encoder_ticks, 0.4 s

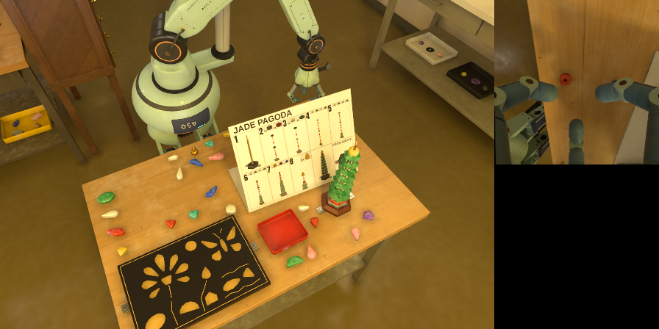R joints -66 37 113 -19 26 113, 164 424 91, 3 2 -100, 86 -50 1, 46, tips 0 -31 133, 26 15 133, -27 15 133. Torso joints 270. Base. Camera 986 -231 1029, -54 27 -79, 46 89 -2
1297,2470,3338,1826,2344,3337,46,0,-31,133,26,15,133,-27,15,133,270,0,0,2048

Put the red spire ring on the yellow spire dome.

1295,2519,3347,1818,2294,3373,46,0,-31,133,27,16,133,-27,16,133,270,0,0,2048
